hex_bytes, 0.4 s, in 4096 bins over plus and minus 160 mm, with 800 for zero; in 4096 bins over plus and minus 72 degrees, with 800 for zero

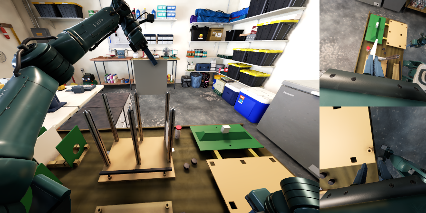R 279 462 82, 0 100 1, 14 1 -99, 34. L -24 71 508, 58 82 3, 6 -1 -100, 3. Base. Head 19 31. Camera 571, 0 51 86, 100 0 0

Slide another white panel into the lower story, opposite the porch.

800800800800800800B106A98009F1800800800F52800800800800800
